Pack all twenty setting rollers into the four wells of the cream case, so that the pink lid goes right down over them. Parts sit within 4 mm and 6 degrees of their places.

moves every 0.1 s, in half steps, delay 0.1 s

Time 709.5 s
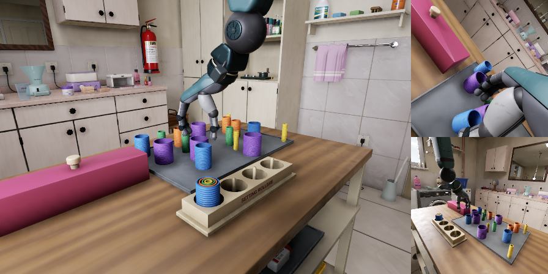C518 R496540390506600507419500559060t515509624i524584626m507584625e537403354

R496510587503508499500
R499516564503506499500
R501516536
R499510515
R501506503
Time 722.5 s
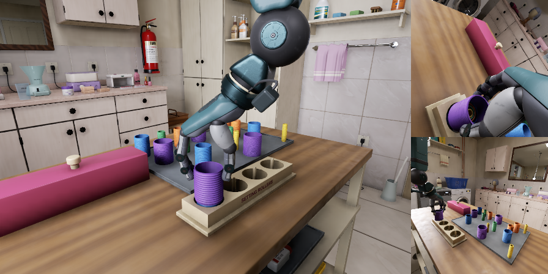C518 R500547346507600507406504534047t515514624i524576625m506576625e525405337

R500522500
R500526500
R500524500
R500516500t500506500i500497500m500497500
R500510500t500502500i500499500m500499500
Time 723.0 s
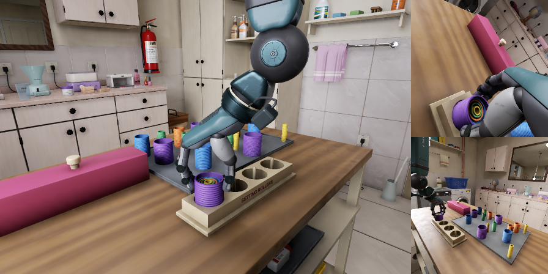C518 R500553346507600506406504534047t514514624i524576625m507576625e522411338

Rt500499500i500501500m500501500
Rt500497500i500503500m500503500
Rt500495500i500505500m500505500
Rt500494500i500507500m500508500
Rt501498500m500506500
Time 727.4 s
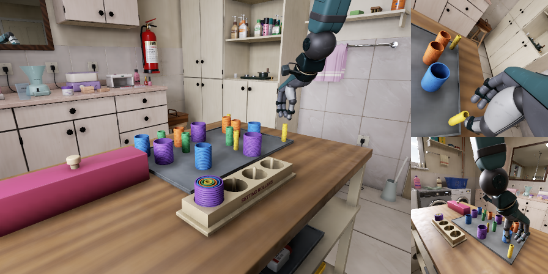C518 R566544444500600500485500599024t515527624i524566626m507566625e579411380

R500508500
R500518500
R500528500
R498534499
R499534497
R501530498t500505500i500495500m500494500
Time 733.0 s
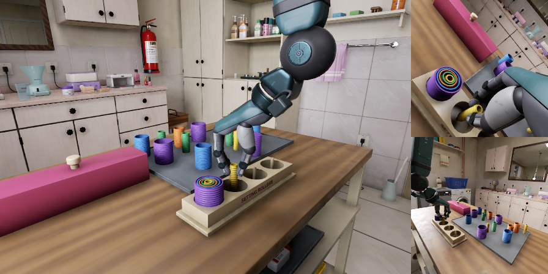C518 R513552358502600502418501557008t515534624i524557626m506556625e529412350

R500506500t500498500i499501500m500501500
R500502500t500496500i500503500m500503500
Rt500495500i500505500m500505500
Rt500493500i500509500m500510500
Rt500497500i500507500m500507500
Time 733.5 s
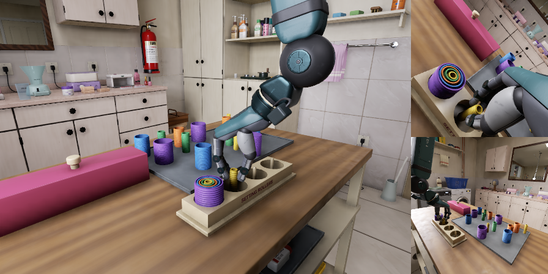C518 R513553358502600502418501557015t515530624i524560625m506560626e529413351

hold
hold
hold
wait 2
R500488500
R500472500t500496500i500504500m500505500
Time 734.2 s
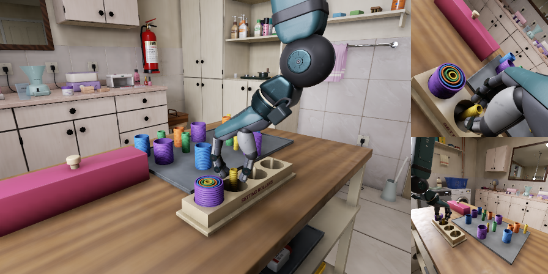C518 R513553358502600502418501557025t515527624i524567625m506566626e529413351

R498454504
R496442513500502500500
R483450541500506500500
R472468569498512499500i500501500
R462484588497514501500
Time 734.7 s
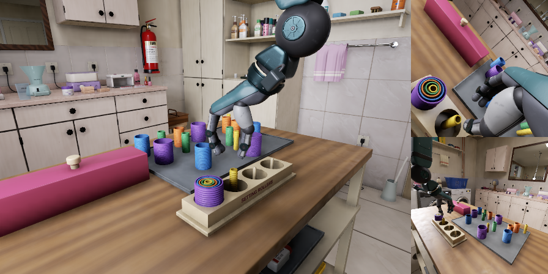C518 R510541366502600502420501561033t515523624i524571625m506571626e536400349

R460494598499514502500
R459498600500512500500
R460500603500512500500
R459500605499512502500
R460500603501512503500
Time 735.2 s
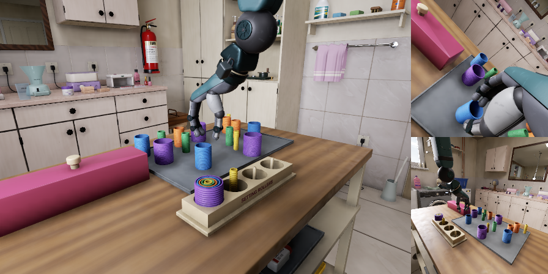C518 R500541389502600500427501569033t515523624i524571625m506571626e539402354

R460498603501510503500
R459498600501510503500
R460500598499508502500
R462504593499508502500
R471510575
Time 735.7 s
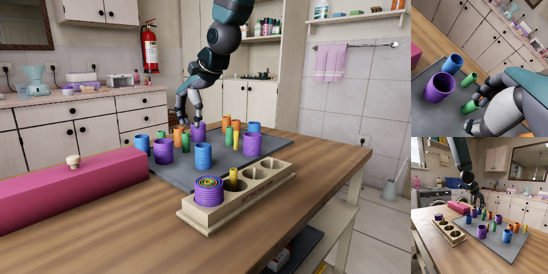C518 R488541416501600499434501575033t515523624i524571625m506571626e540413362

R481516553502504501500
R490516526
R496512509
hold
hold
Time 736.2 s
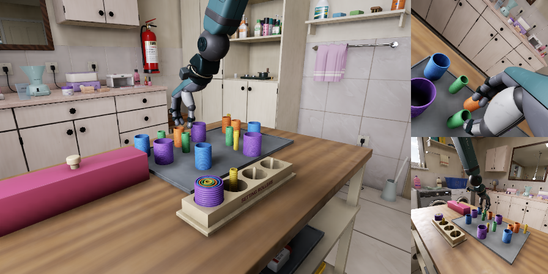C518 R485544424500600500435500576033t515523624i524571625m506571626e539419365

hold
R503510499
R503520499
R503528499
R500532500
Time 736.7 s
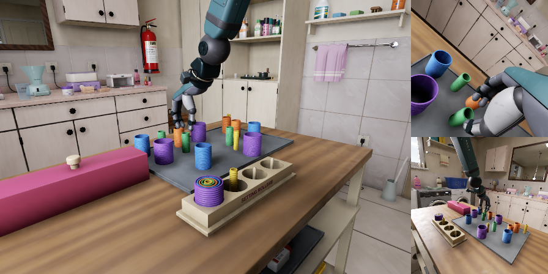C518 R485547423500600500435500576033t515523624i524571625m506571626e539422366

R500532500
R500530500t501505500i500495500m500494500
R500522500
R500512500i500495500m500494500
Rt500504500i500495500m500494500
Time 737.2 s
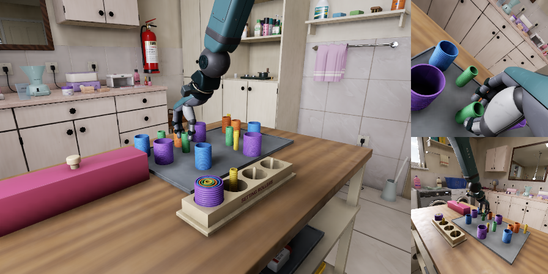C518 R485554423500600500435500576024t515527624i524566625m506566626e538427367

Ri500495500m500494500
Rt500504500i500494500m500497499
Rt500501500i500499500
Rt500505498i499498499m500497498
Rt500508498m500496499
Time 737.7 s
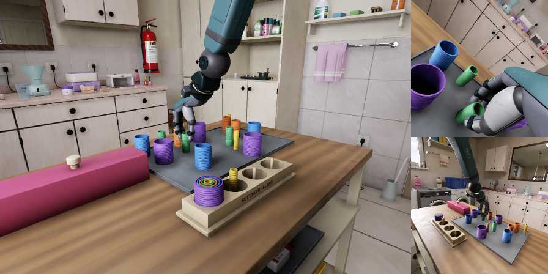C518 R485554423500600500435500576019t515528625i524563626m506562625e538427367

R500500500t500506498m500497499
R500492500i500497499m500496499
R500478500
R500458500
R501440498
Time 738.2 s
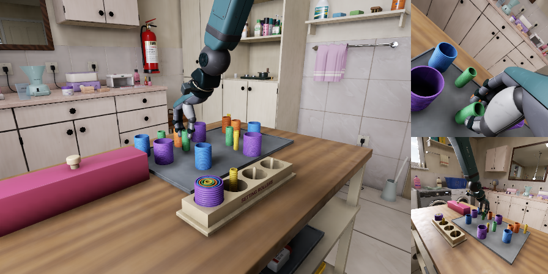C518 R485549423500600500435500576019t515528624i524562625m506562626e538424366

R506428487500500500500
R511424472500498500500t501507499
R520436450
R529452430498496499500t501508498
R534470414498494499500t501509498i499497499m500496498
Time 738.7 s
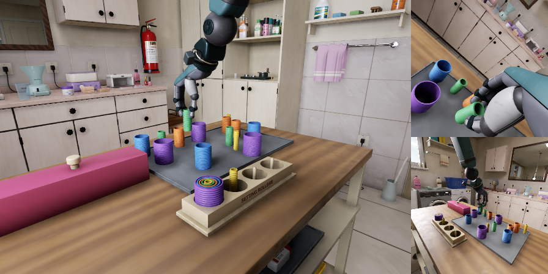C518 R489533414500600500434500575018t515529624i524562625m506562626e542405360

R538484405500492500500
R541496400500492500500t500508498i499496499
R542500398498492499500
R541500400498492499500
R539500399498490499500
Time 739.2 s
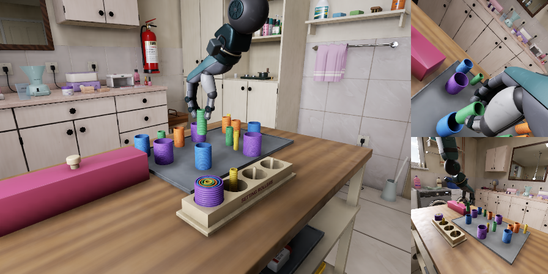C518 R500531389500600501429499571018t515529624i524563625m506562625e543395351

R540502397498490499500
R540502397498488499500
R538502407498488499500
R534504414498488499500
R526506432500490500500
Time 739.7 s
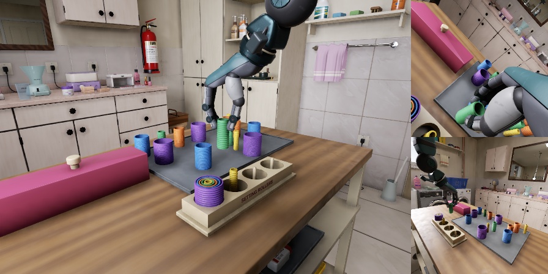C518 R511531365500600500423500563018t515529624i524562625m506562625e541391344

R517508450
R508510473498496499500
R503508488
R499506497
hold
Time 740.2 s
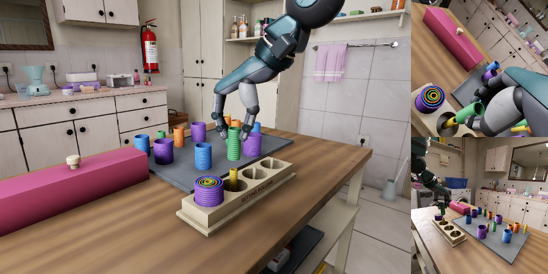C518 R513533358500600500420500560018t515529624i524562625m506562625e539392343

hold
hold
R500508500
R502516501
R502524501
R502528501501498498500
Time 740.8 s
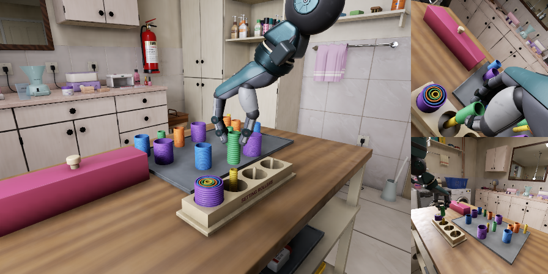C518 R513536358500600500420500561018t515529624i524562625m506562625e537395345

R500528500
R500526500
R500534500
R502546501
R502552501
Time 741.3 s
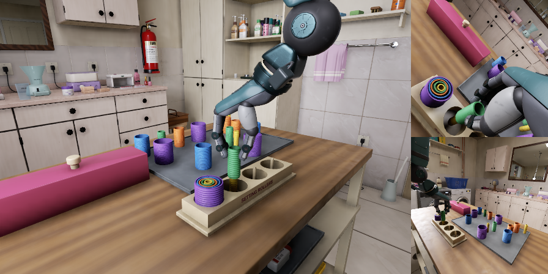C518 R513545358501600500420501560018t515529624i524562625m506562625e532404348

R500548500
R500536500
R500524500t500506499i500497499m500497499
R500512500t500502500i500499500m500499500
Rt500499500i500501500m500501500
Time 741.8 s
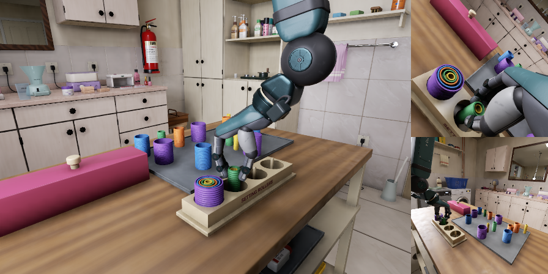C518 R514553358501600500420501560019t515528624i524562625m506562626e529413351

Rt500497500i500504500m500503500
R500500500t500495500i500505500m500505500
Rt500493500i500507500m500508500
Rt500497500
hold
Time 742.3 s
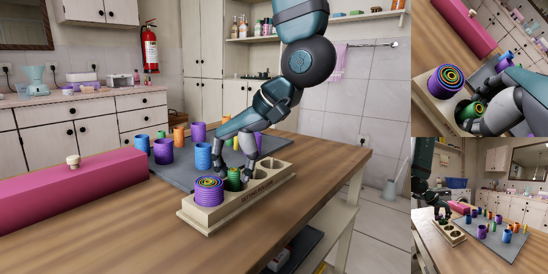C518 R513553358501600500420501560033t515522624i524570625m506570626e529413351

Rm500501500
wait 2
R500488500
R499472502t500495500i500505500m500504500
R497452505500502500500
R495440515t500496500
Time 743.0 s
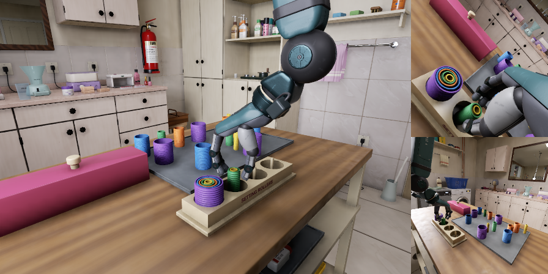C518 R513550358501600500420500560038t515520624i524574625m506573626e531407350

R482448542500508500500i500501500
R470468572498512499500
R460486594500512500500
R457496604500512500500
R456500606500512500500
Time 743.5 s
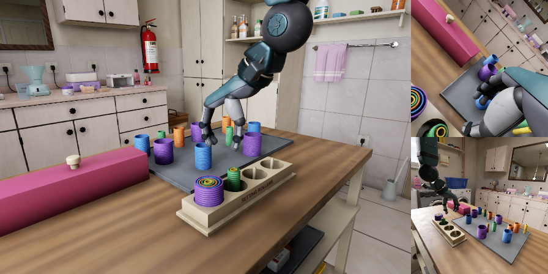C518 R506540374501600500425501566043t515518624i524576625m506575626e538400352

R456500606500512500500
R458498606502510501500
R458498606502508501500
R458498606502508501500
R457500604502508501500
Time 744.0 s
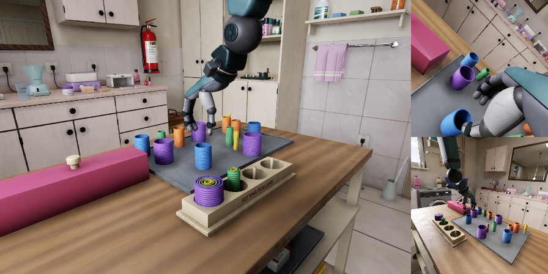C518 R496540398501600499431501572043t515518624i524576625m506575626e540405357

R457500604502508501500
R457500604502508501500
R458500602502506501500
R461502596502506501500
R468510580
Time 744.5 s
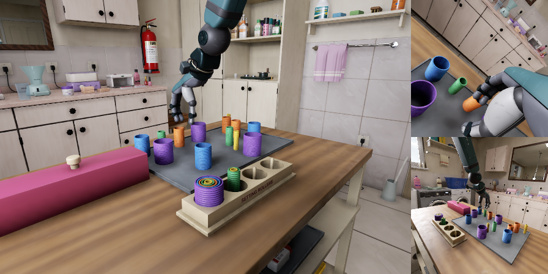C518 R483541427501600499436501577043t515518624i524576625m506575626e539421366

R477516558502504501500
R487516532
R495512511
R500506500502500501500
R500502500
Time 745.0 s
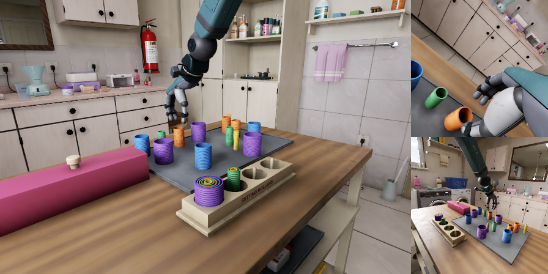C518 R479544438500600499438501578043t515518624i524576625m506575626e539429368

hold
hold
R501508498
R501518498
R501528498
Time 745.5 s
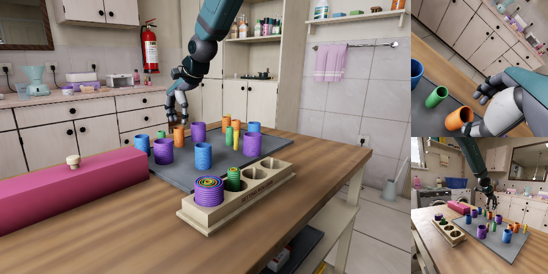C518 R479545438500600500438500578043t515518624i524576625m506575626e539430369

R500534500
R500534500
R500530500t500506500i500495500m500494500
R500520500
R500512500i500495500m500494500
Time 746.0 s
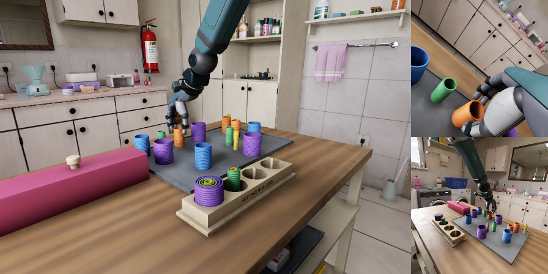C518 R479553438500600500438500578035t515522624i524572625m506571626e538437369

Rt500504500i500495500m500494500
Rt500504500i500495500m500494500
Rt500499500i500495500m500499499
Rt500501500i500499500m500497499
Rt500506499i499499500m500496499
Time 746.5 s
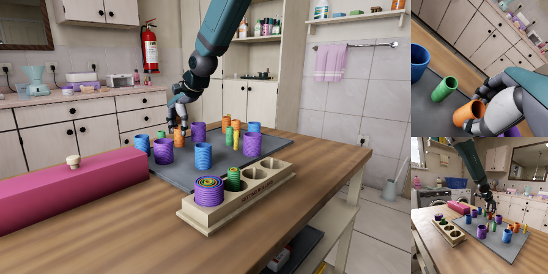C518 R479554438500600500438500578030t515522625i524567626m506568626e538438369

Rt501510498i499498499m500495499
R500500500
R500490500i500496499m500494498
R500478500
R500456500
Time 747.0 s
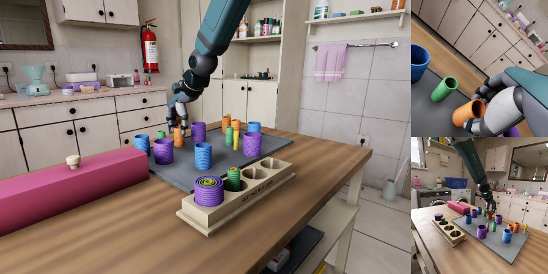C518 R479552437500600500438500578028t515524624i524567625m507567626e538436369

R502436496
R508424484
R514424467500498500500
R522436444t500509498
R532452424498496499500
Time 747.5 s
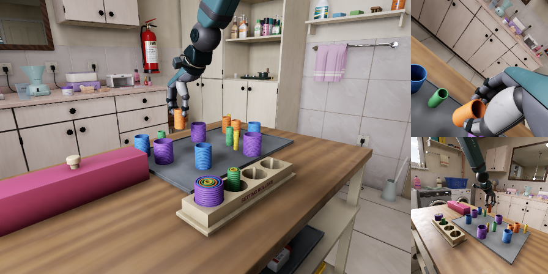C518 R481536433499600501437499578028t515524624i524567625m507567626e540421367

R539472410498494499500
R540488402498494499500
R543498396498494499500
R544500394498492499500
R544500394498492499500
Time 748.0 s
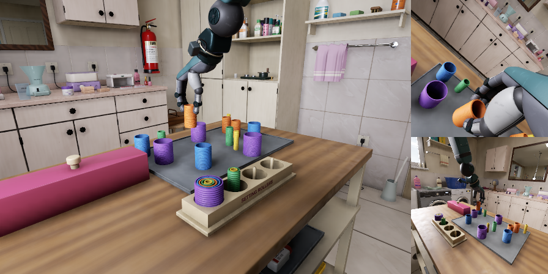C518 R491531409499600500433499575028t515524624i524567625m507567626e542403358

R544502394498492499500
R541502395498490499500
R541502395498490499500
R542502394498490499500
R543502396500488500500
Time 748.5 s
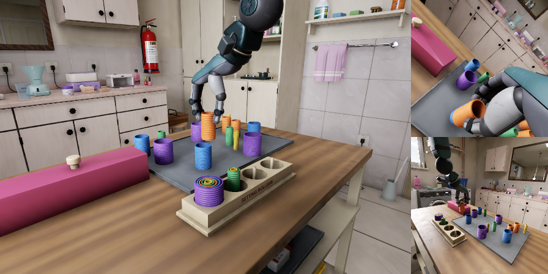C518 R504531379500600500427500568028t515524624i524567625m507567626e543392349

R540502402500488500500
R537502409498488499500
R528504427498490499500
R519508447498492499500
R509510471
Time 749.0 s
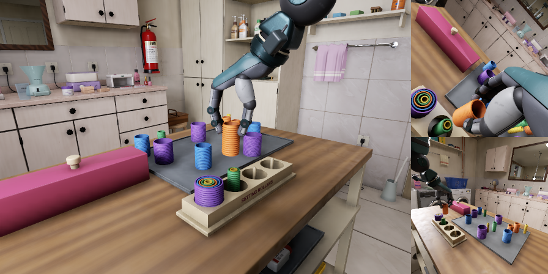C518 R513531360500600500421500562028t515524624i524567625m507567626e541390344

R503510488
hold
hold
hold
R498508499501498498500
R499518502503496499500
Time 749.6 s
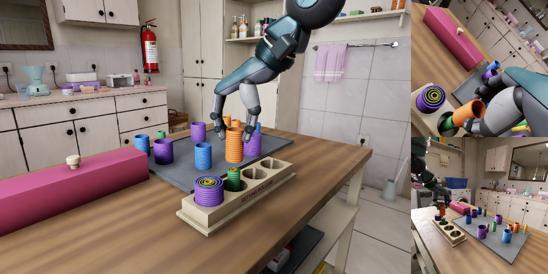C518 R513533358500600500421500561028t515524624i524567625m507567626e539392343

R499526502503494499500
R499528502503496499500
R500526500503496499500
R500526500
R500536500500500500500
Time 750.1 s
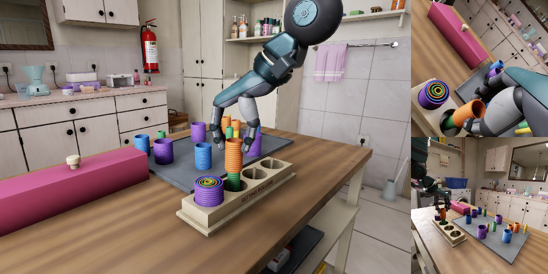C518 R513539358501600502418500557028t515524624i524567625m507567626e534399346

R499546502
R501550503
R501548503
R502538501
R500524500t501507499i499497499m500496499
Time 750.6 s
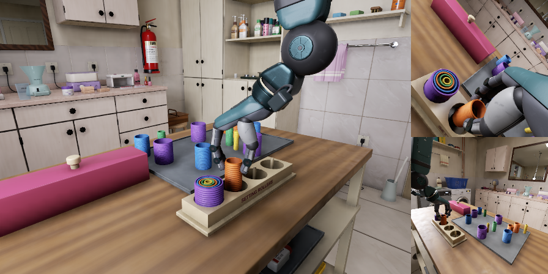C518 R513551358501600502418500558028t515524624i524567625m507567626e529412350

R500512500t500502500i500499500m500499500
Rt500499500i500501500m500501500
Rt500497500i500503500m500503500
Rt500495500i500505500m500505500
Rt500493500i500508500m500509499
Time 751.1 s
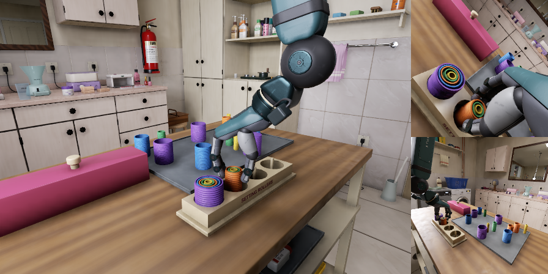C518 R513553358501600502418500558032t515522625i524569625m507569626e529413351

Rt500497500m500506499
hold
hold
hold
R500486500
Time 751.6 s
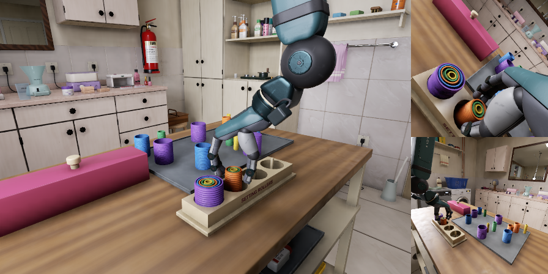C518 R513553358501600502418500558043t515518625i524576625m507576625e529413351

R500472500t500496500i499504500m500504500
R497452505500502500500
R495440515
R483448545500508500500i500501500
R471470575497514501500
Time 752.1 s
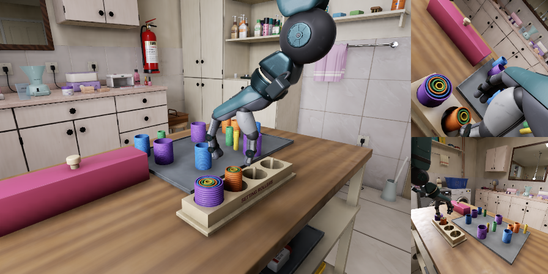C518 R512542362501600502420499560051t515514625i523580625m507580625e534401349

R461488596497516501500
R459496605497516501500
R462500604499514502500
R464502598499512502500
R472508582499510502500
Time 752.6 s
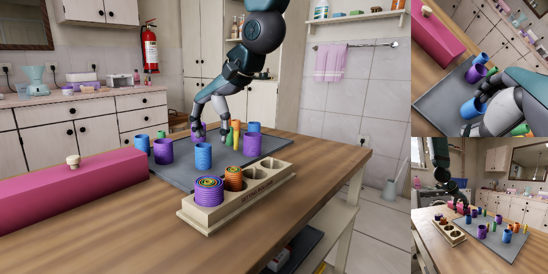C518 R502541385500600500428500569051t515514625i524580625m507580625e539401353

R480514561500508500500
R489514532
R497512512
R501506503502500501500
hold
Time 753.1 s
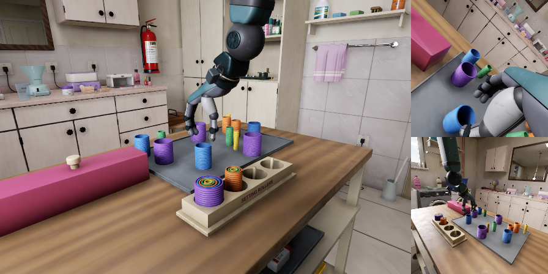C518 R498544396500600500431500572051t515514625i524580625m507580625e539407358

hold
hold
R501510498
R501518498
R500528500
R500532500
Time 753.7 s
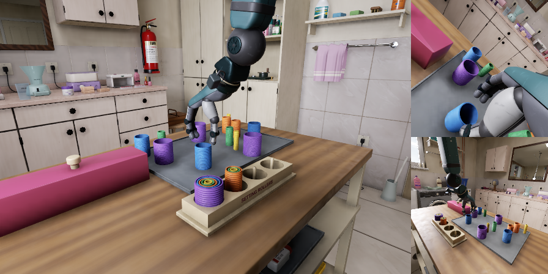C518 R498547395500600500431500572051t515514625i524580625m507580625e538410359

R500534500
R500530500t500505500i500495500m500495500
R500520500
R500510500t500505500i500495500m500495500
R500504500t500505500i500495500m500495500
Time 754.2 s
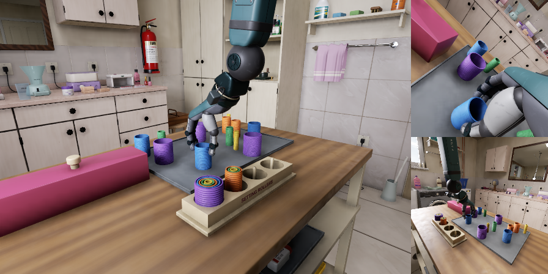C518 R498554395500600500431500572042t515518625i524575626m507575625e536416361

Rt500504500i500495500m500495500
Rt500501500i500499500m499500500
Rt500505499i500498499m499499499
Rt500508498i500497499m500497499
hold
R500498500t501508499i499495499m500495499
R500490500
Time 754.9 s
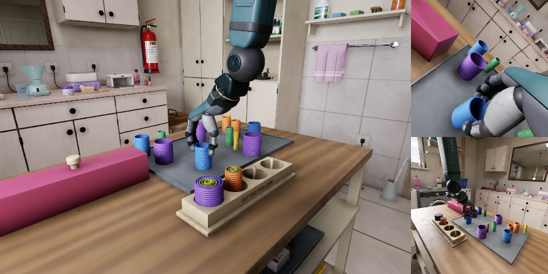C518 R498554395500600500431500572038t515520624i524573625m507574625e536416361

R500478500
R500456500m500496499
R502438496
R508426484500498500500
R514426467
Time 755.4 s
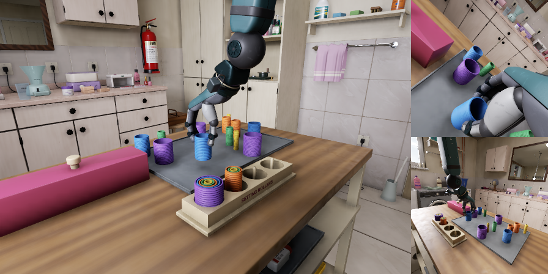C518 R498544395500600500431500572038t515520624i524573625m506573625e540405357

R521438441500494500500
R528454423500492500500
R535474408498490499500
R537488403498490499500
R536498402498488499500
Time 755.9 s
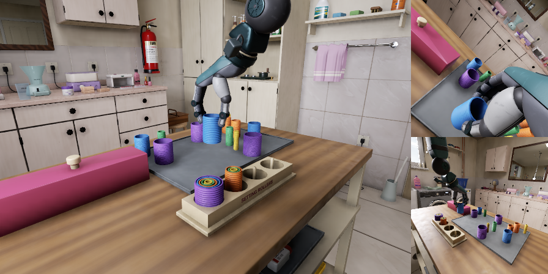C518 R506531377500600500427500568038t515520624i524573625m506573625e542392347

R532502409500488500500
R526506426500490500500
R519508447498492499500
R509510471
R502510487
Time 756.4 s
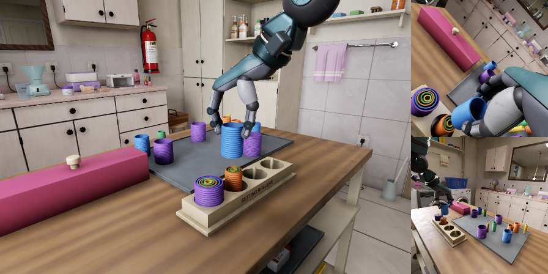C518 R513532359500600500421500561038t515520624i524573625m506573625e539391343

hold
hold
hold
R500508500501498498500
R500518500503496499500
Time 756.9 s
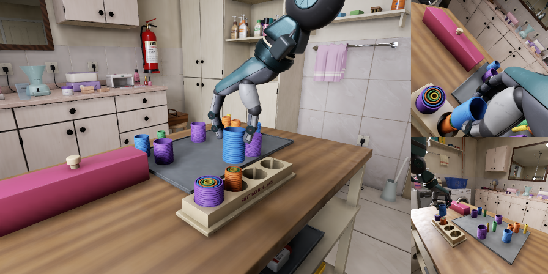C518 R513533358500600500420500561038t515520624i524573625m506573625e538393343

R500526500503494499500
R500528500503496499500t499508499i500496500
R500526500501498498500
R500526500
R500536500
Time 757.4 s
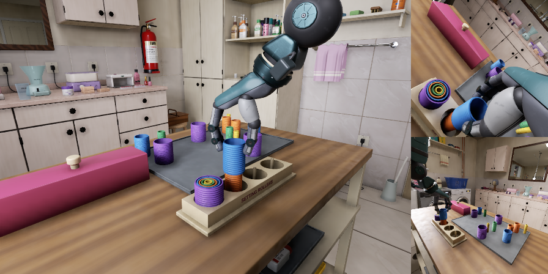C518 R513540358502600501419500558038t514520624i524572626m506573625e534399346

R500546500
R502550501
R502548501
R500536500t502508498
R500524500t501506499i499497499m500497499
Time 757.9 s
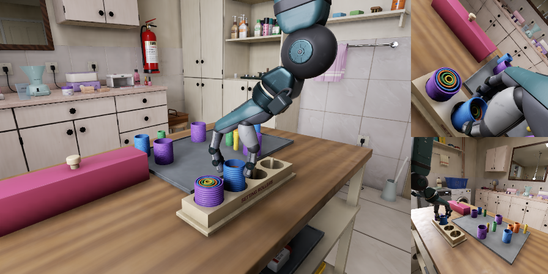C518 R513552358502600501419501558038t514520624i524572626m506573625e529411350

R500512500t500502500i500499500m500499500
Rt499499500i500501500m500501500
Rt500497500i500503500m500504500
Rt500495500i500505500m500505500
Rt501494500i500507500m500506500
